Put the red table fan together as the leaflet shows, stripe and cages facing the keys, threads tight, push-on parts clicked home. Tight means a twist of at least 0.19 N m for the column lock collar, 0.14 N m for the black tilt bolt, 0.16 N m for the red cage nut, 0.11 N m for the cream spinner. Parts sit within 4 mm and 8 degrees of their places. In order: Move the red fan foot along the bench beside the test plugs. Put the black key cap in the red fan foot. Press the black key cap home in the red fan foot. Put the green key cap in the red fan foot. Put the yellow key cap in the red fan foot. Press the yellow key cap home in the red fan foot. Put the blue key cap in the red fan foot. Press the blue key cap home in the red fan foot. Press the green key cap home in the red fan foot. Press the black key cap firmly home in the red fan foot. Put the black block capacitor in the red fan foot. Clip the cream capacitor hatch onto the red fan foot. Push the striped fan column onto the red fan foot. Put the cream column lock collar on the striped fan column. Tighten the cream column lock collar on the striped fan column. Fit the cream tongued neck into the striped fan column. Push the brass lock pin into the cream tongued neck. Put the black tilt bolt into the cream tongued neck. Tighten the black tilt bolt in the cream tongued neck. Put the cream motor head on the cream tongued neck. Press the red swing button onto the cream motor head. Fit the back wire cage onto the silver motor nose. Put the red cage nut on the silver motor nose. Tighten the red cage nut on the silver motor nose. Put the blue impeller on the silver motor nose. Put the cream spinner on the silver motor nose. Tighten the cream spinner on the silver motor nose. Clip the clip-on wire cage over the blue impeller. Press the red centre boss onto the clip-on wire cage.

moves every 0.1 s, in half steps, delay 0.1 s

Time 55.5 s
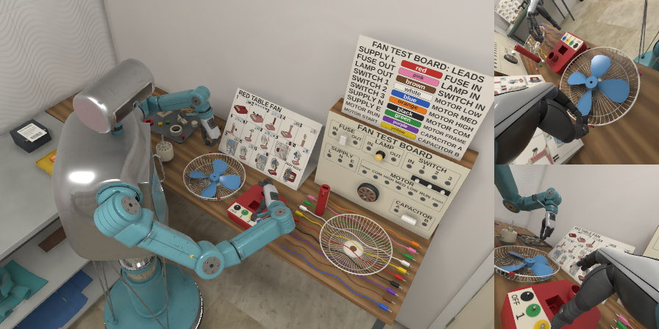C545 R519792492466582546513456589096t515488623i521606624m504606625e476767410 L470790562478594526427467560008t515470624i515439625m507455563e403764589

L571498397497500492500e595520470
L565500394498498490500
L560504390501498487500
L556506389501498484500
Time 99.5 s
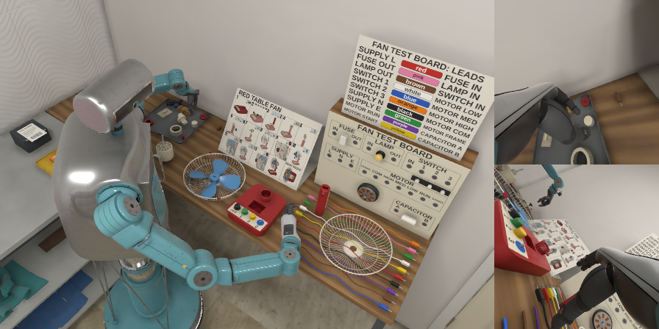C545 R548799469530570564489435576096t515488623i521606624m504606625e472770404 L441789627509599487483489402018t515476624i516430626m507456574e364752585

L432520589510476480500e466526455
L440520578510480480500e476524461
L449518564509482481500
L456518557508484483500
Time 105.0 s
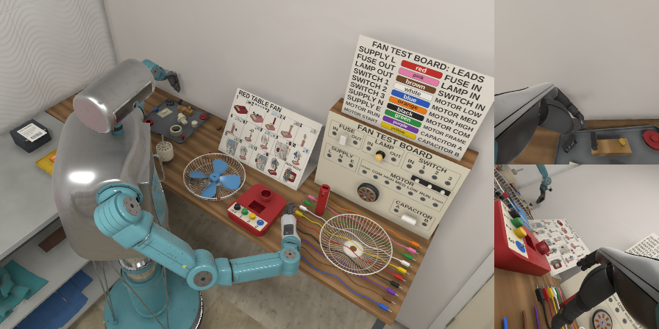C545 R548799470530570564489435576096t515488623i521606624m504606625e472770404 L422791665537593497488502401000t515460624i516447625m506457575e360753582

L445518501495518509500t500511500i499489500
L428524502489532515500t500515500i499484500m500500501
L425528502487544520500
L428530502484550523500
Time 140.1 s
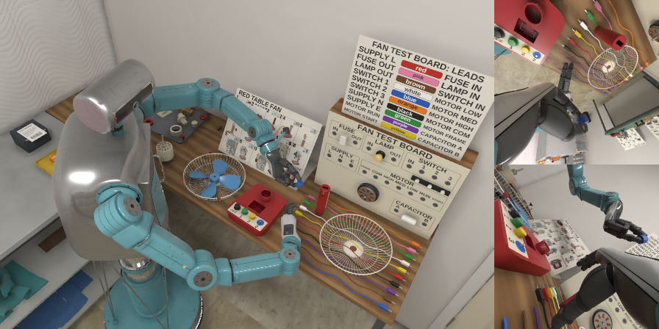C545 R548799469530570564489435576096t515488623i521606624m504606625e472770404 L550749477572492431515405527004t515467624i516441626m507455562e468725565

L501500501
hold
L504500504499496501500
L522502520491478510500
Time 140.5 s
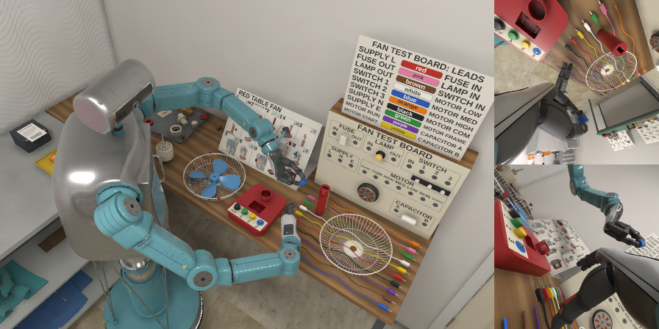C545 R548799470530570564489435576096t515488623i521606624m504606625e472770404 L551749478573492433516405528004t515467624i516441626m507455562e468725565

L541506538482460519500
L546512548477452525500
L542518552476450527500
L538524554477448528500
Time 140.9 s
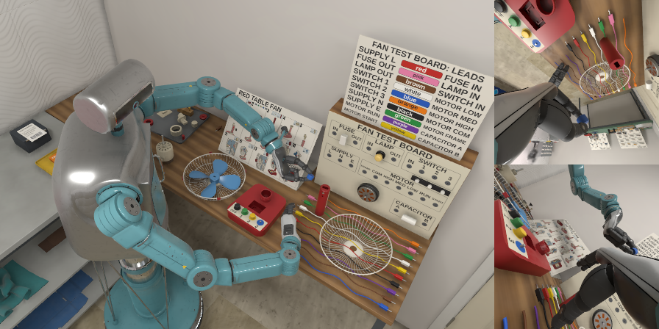C545 R548799469530570564489435576096t515488623i521606624m504606625e472770404 L560751487590497457519413546004t515467624i516441626m507455562e469725564

L533528555477448528500
L526532557476448527500
L521536557476450529500
L515540555476450529500
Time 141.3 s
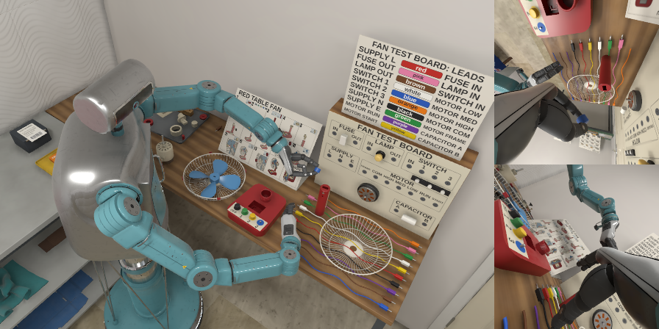C545 R548799469530570564489435576096t515488623i521606624m504606625e472770404 L567758500599512493514426566004t515467624i516441626m507455562e469729563

L508544551477450528500
L501548550477450528500
L495550547476450529500e501512490
L488556540474452531500
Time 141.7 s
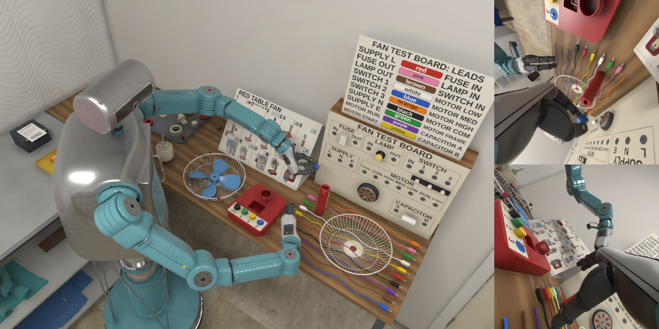C545 R548799469530570564489435576096t515488623i521606624m504606625e472770404 L568769513591535524501441581004t515467624i516441626m507455562e469733560

L483556536474454531500
L480558531474454531500
L474558525476454532500
L471560517475454534500
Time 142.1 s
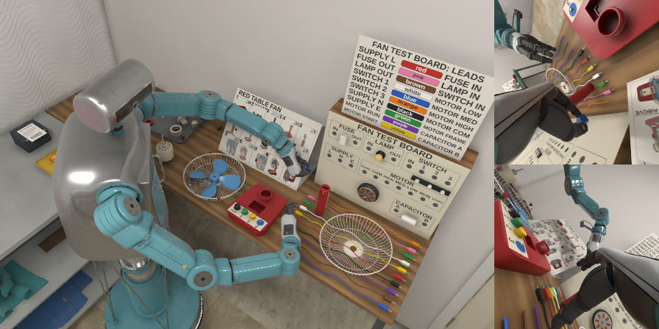C545 R548799470530570564489435576096t515488623i521606624m504606625e472770404 L563782521567560543483456588004t515467624i516441626m507455562e469736558

L468560511473456532500
L469554504476460529500
L470552500478466526500
L474548495483472522500
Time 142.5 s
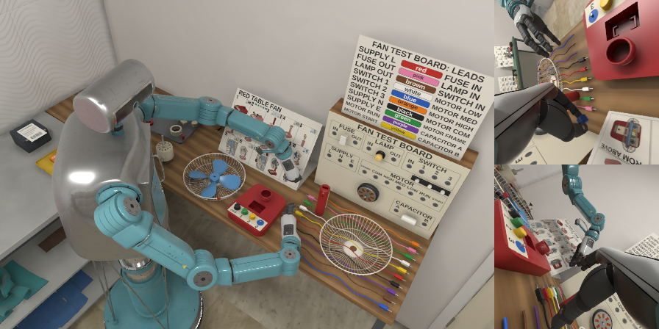C545 R548799470530570564489435576096t515488623i521606624m504606625e472770404 L555795523536581546464466587004t515467624i516441626m507455562e469741554

L479548494484478518500
L484548494486484515500
L487550496491488510500
L494546497
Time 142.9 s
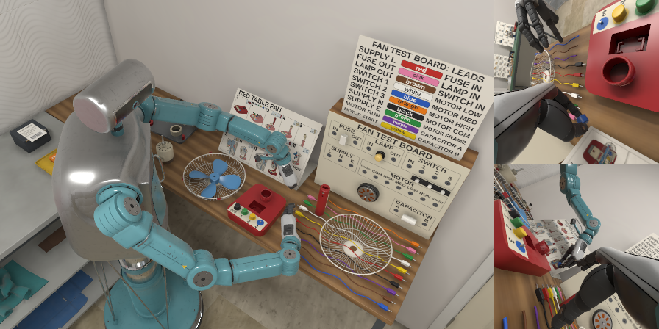C545 R548799470530570564489435576096t515488623i521606624m504606625e472770404 L550807522518589541455471584004t515467624i516441626m507455562e468745550

L499542499499498501500
L500528500
L500514500t502492498
L500506500
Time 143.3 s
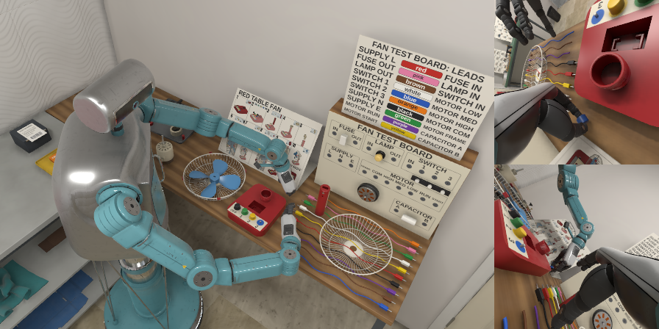C545 R548799469530570564489435576096t515488623i521606624m504606625e472770404 L550814522516590540454471584004t515467624i516441626m507455562e468747547

hold
hold
hold
L500508500
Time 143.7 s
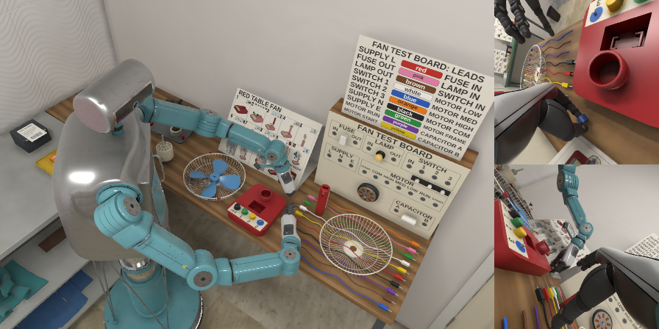C545 R548799469530570564489435576096t515488623i521606624m504606625e472770404 L550815521516590540454471584004t516467624i516441626m507455562e468747547

L500514500
L500510500
Lt500494499i501506498
Lt500498500i500502500
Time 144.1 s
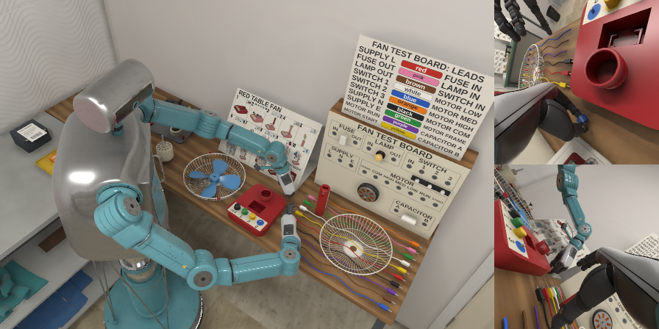C545 R548799469530570564489435576096t515488623i521606624m504606625e472770404 L550817521516590540454471584004t515467624i516441626m507455562e468748546

Lt500501500i500499500
Li500499500
Lt500502500i500498500
Lt500502500i499498500
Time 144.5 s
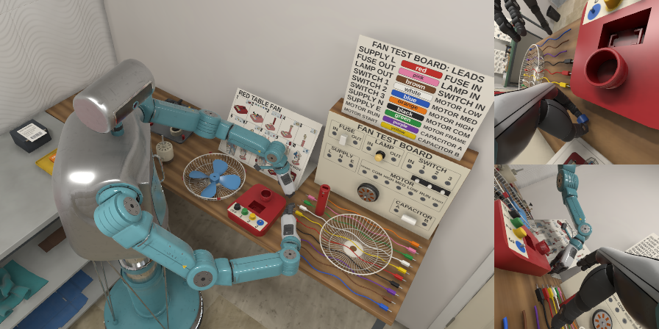C545 R548799469530570564489435576096t515488623i521606624m504606625e472770404 L550816522516590540454471584007t515469624i516439626m507455562e468748546

Lt500506500i499493500m500500502
Lt500508500i500490499m500503504
Lt500505500i500493499m500502507
Lm500502505
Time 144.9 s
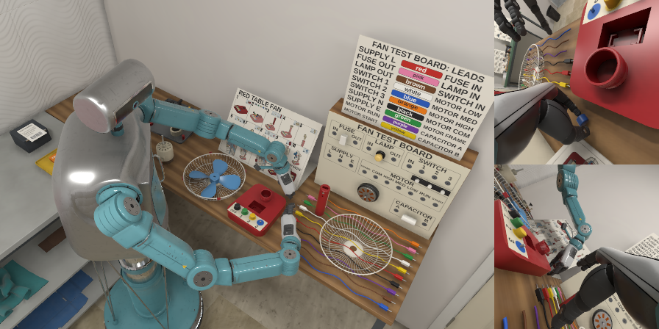C545 R548799469530570564489435576096t515488623i521606624m504606625e472770404 L550817522516590540454471584017t515476624i515430625m507457567e468748546

Lm499500506
Lm499499505
hold
hold
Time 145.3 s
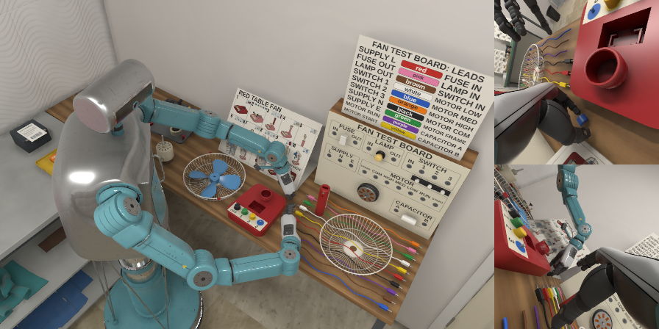C545 R548799469530570564489435576096t515488623i521606624m504606625e472770404 L550817522516590540454471584018t515476624i515429625m506457573e468748546

Lm500500501e503492503
L501500499e507482507
Le510476507
Le509474505
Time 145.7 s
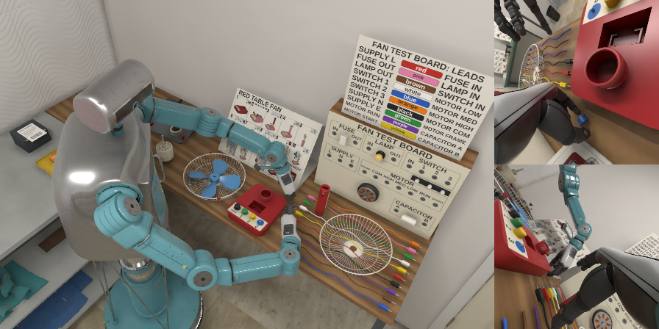C545 R548799469530570564489435576096t515488623i521606624m504606625e472770404 L550817521517590540454471584018t515476624i515429625m506457574e470745547

Le509474502
Le507476501
Le508476500
Le508476497
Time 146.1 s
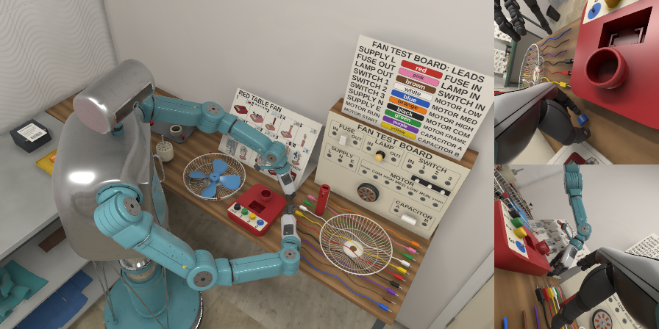C545 R548799469530570564489435576096t515488623i521606624m504606625e472770404 L550817521517590540454471584018t515476624i515429625m506457574e471739547

L500498500i500501500e508476497
L499480501t500497500i500503500e506470508
L499460501t500499500i500501500
L500460503493492499500t500501500
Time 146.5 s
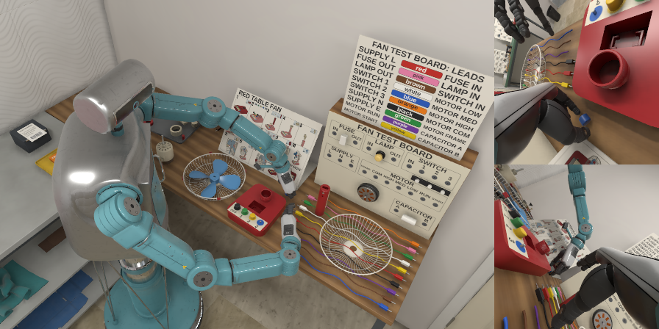C545 R548799469530570564489435576096t515488623i521606624m504606625e472770404 L550812522517590540454471584016t515475624i515431625m506457574e473733549

L501478501484482499500
L501490501479476499500t500501500
L500494503479472499500
L499494504479472499500
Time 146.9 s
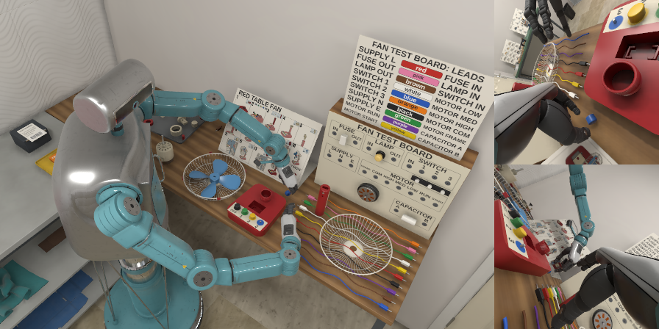C545 R548799470530570564489435576096t515488623i521606624m504606625e472770404 L550809522511595530440483578018t515476624i515430625m506457574e472731554

L500494506477472498500
L500496506477474498500
L499498504477474498500
L499500501480476498500e498478514
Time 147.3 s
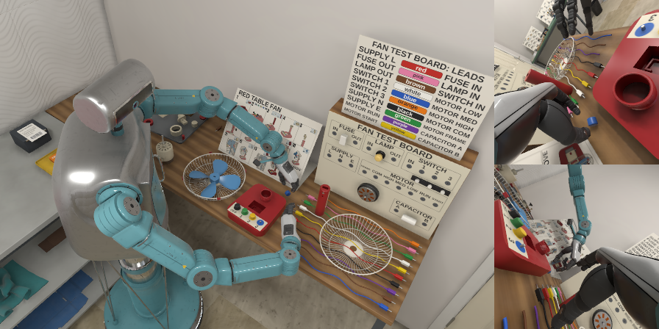C545 R548799469530570564489435576096t515488623i521606624m504606625e472770404 L550808522508598516425496566018t515476624i515430625m506457574e470731560

L496500496482480499500e513450495
L499498504482478499500e518434481
L500498511480474498500
L501498514477470498500
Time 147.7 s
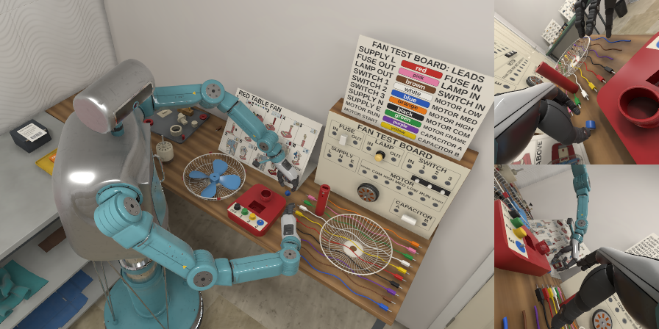C545 R548799469530570564489435576096t515488623i521606624m504606625e472770404 L549808522507600502415505552018t515476624i515430625m506457574e472720557

L498502511476470500500
L498502509474470498500
L496504507474470498500
L495504509474470498500
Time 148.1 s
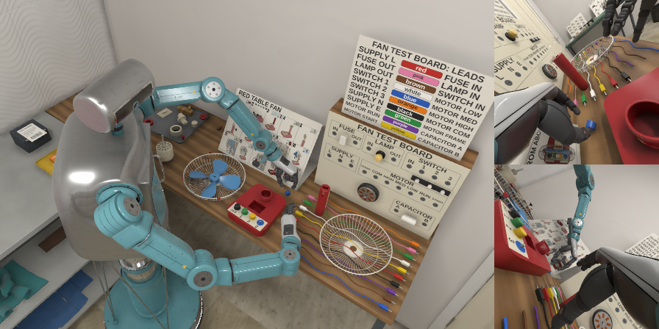C545 R548799469530570564489435576096t515488623i521606624m504606625e472770404 L549808524510598485405514530018t515476624i515430625m506457574e472717558

L495504509474472498500
L496506507474472498500e488520527
L496506507476472500500e486522530
L495506509477472498500e484524529
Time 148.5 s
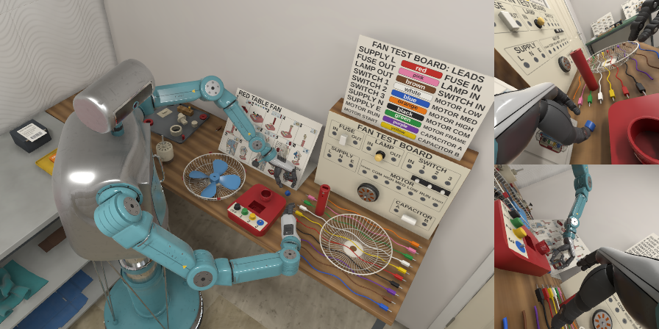C545 R548799470530570564489435576096t515488623i521606624m504606625e472770404 L548809525515594470402518506018t515476624i515430625m506457574e470720563

L496506507477474498500e483526528
L496508507477474498500e480530528
L496508507476474500500e480536528
L497508506474474498500e478542526
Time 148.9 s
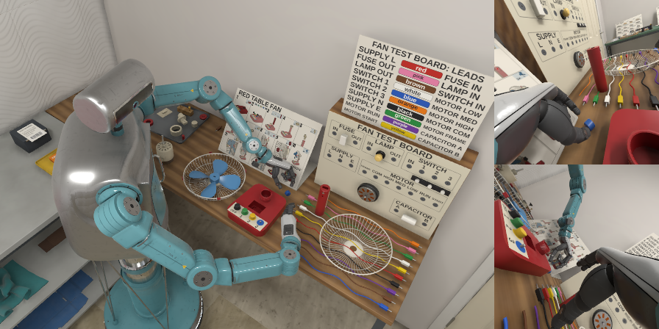C545 R548799469530570564489435576096t515488623i521606624m504606625e472770404 L547810526524588458403518483018t515476624i515430625m506457574e466726569

L496510504476474497500e476544524
L495510506477474498500e474544522
L496510507476474500500e472546518
L497510506477476498500e474546514
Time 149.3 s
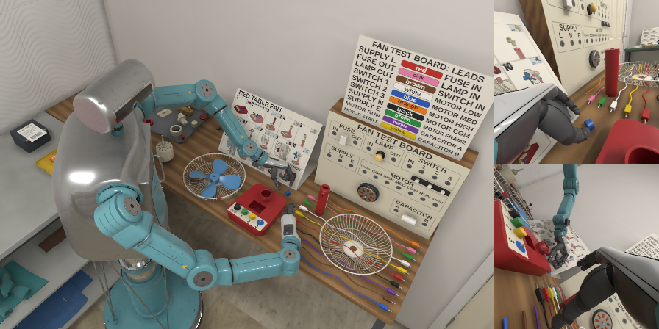C545 R548799469530570564489435576096t515488623i521606624m504606625e472770404 L547812527533579449409513461018t515476624i515430625m506457574e461735574

L497508503482480499500e476542511
L497508500486484501500e480536506
L500504500490490499500e486526503
L501502499
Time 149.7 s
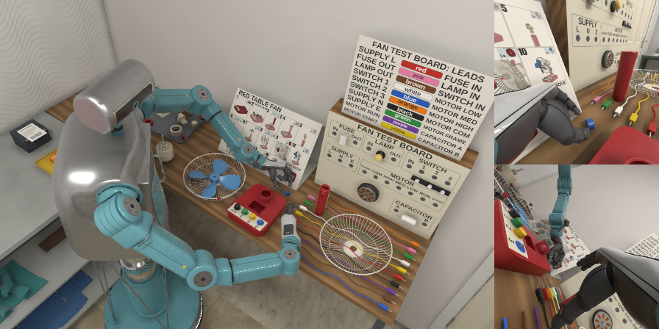C545 R548799470530570564489435576096t515488623i521606624m504606625e472770404 L547813527540573445414509449018t515476624i515430625m506457574e456742575

L500502500499498499500
Le493510502
hold
hold
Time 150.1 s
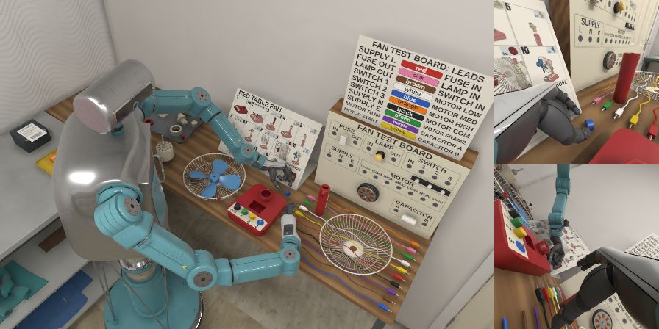C545 R548799469530570564489435576096t515488623i521606624m504606625e472770404 L547814527541573445415509448018t515476624i515430625m506457574e455744575

L501502499
L504510490e500516489
L508520483500498500500e499528480
L509522481e500530476
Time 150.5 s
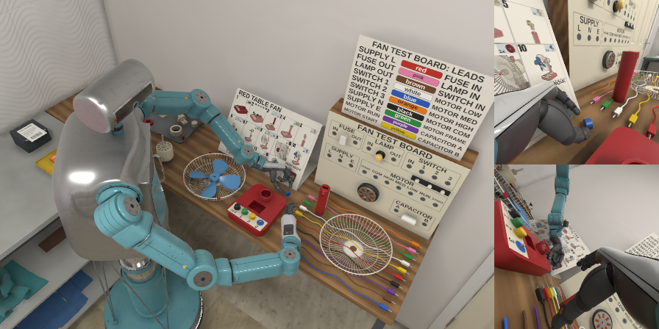C545 R548799470530570564489435576096t515488623i521606624m504606625e472770404 L548816525541573445415509448018t515476624i515430625m506457574e455747573

L509518484e501524479
L505510491
L501504499
hold
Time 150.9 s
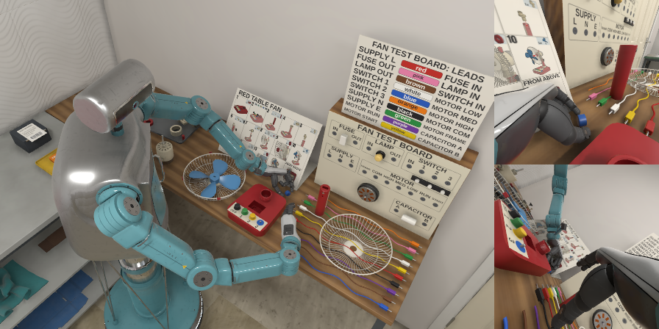C545 R548799469530570564489435576096t515488623i521606624m504606625e472770404 L549818523542573445415509448018t516476624i515430625m506457574e456750570

hold
Lt499495500i500504500
hold
Li500504500
Lt500496500i500504500
Lt500496500i500504500
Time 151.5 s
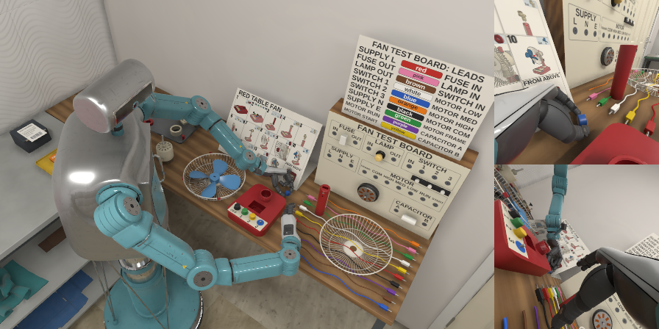C545 R548799469530570564489435576096t515488623i521606624m504606625e472770404 L549818523542573445415509448011t516472624i516434625m506457574e456750570

Lt500496500i500505500
Lt500499500i500502500
Lt500495498i501506498m500500499
Lt500490497i501510497m500500497
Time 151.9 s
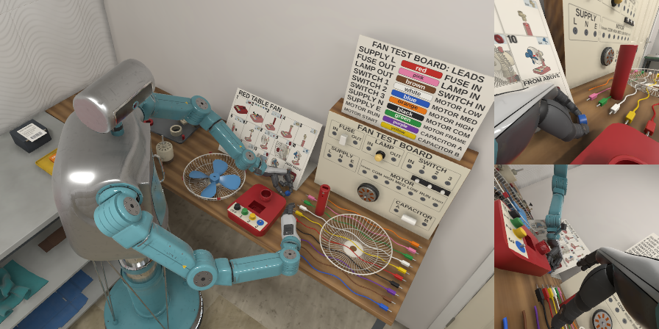C545 R548799470530570564489435576096t515488623i521606624m504606625e472770404 L549818523542573445415509448008t516470625i515436626m506457574e456750570

Lt500489496i501511496
Lt500488497i501511497m500500497
Lm500500497
Lm500500497
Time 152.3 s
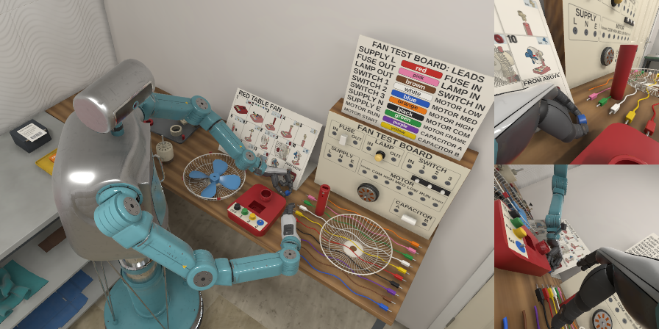C545 R548799469530570564489435576096t515488623i521606624m504606625e472770404 L549818523542573445415509448007t515469624i515437625m506456569e456750570

Lt501489497m500500497
hold
L497488500m500500497
L491468498
L487454496m500500497
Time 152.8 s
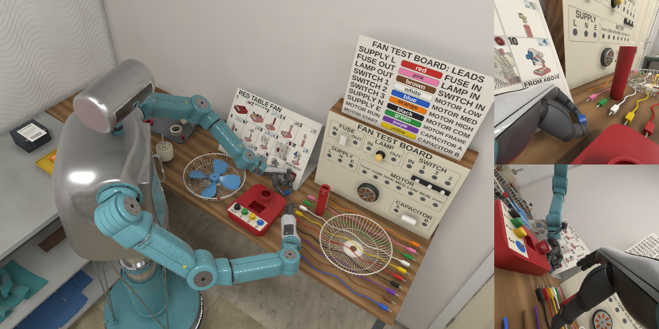C545 R548799469530570564489435576096t515488623i521606624m504606625e472770404 L548815523542572445415509447007t515469624i515437625m506456565e455748572

L486452495504504498500
L490456491510510495500
L492464482517516494500m500499499
L495472476522520491500e511472502
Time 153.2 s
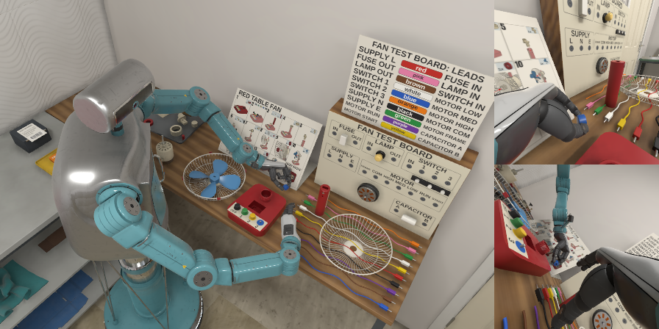C545 R548799470530570564489435576096t515488623i521606624m504606625e472770404 L546806521541575448413515454007t515469624i515437625m506456563e455742577

L496478475526522489500e514476497
L497482473526524489500e513480495
L496486472525524488500e511486494
L493490472524524489500e511486494
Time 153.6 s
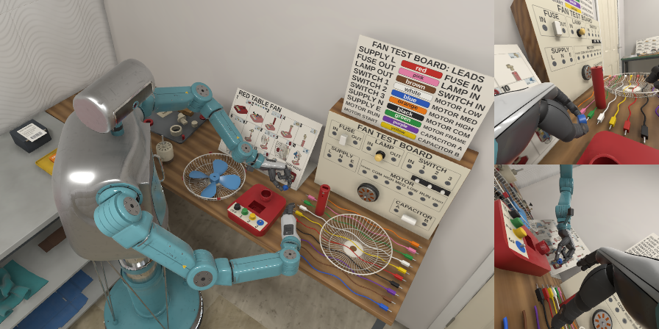C545 R548799469530570564489435576096t515488623i521606624m504606625e472770404 L545802516539581456408530474007t515469624i515437625m506455563e458738576

L492490473524524489500e511484494
L490490472524524489500
L490492472524524489500
L490494472524524489500
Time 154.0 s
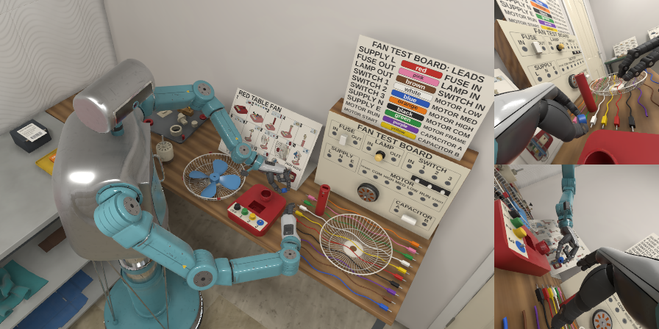C545 R548799469530570564489435576096t515488623i521606624m504606625e472770404 L543800510539585464409541497007t515469624i515437625m506455563e460735574

L490494472522524488500
L487494472522524488500
L486494474524524489500
L486494474524524489500
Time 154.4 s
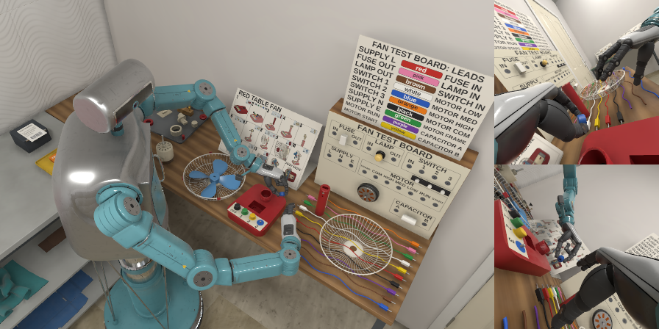C545 R548799470530570564489435576096t515488623i521606624m504606625e472770404 L541799504541587472414547521007t515469624i515437625m506455563e462732573

L486496474524524489500
L486496474522524488500e512480490
L483498474522524488500
L482498475522524488500
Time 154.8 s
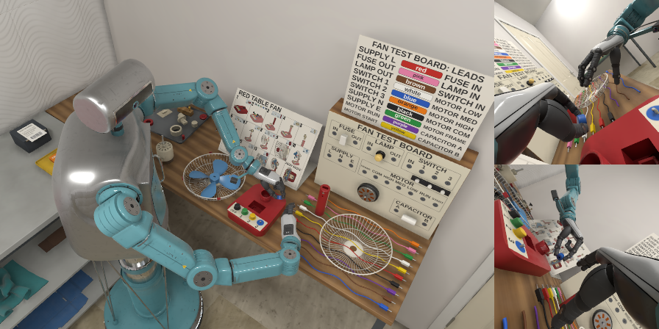C545 R548799470530570564489435576096t515488623i521606624m504606625e472770404 L537798499545587480424549544007t515469624i515437625m506455563e464729571

L482498475522526488500
L480498474525526488500
L478498471526528486500
L476498470528530485500e515474481
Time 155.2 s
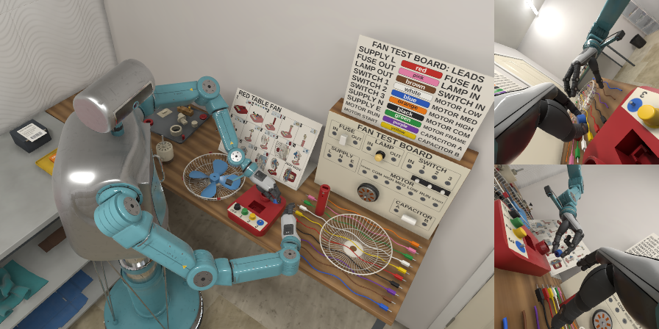C545 R548799469530570564489435576096t515488623i521606624m504606625e472770404 L533798494550585486440546566007t515469624i515437625m506455563e467725568

L472502469529534483500
L469504469532536480500e511484483
L466506466535540480500e508490486
L465508468536540479500e509490484
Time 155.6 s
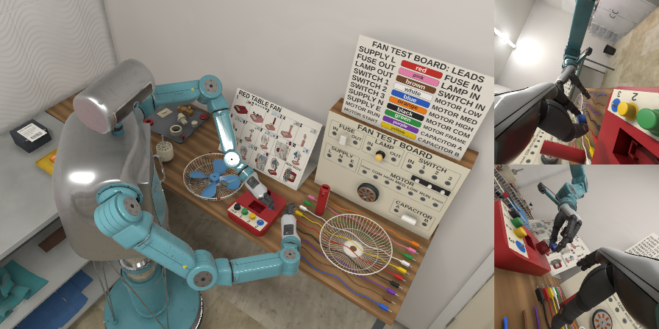C545 R548799469530570564489435576096t515488623i521606624m504606625e472770404 L527798487559580491467534588007t515469624i515437625m506455563e469721564

L466512472535538480500e509492481
L471516476530534482500e509494481
L477516481526530483500e506500484
L482520487521524486500e505506488
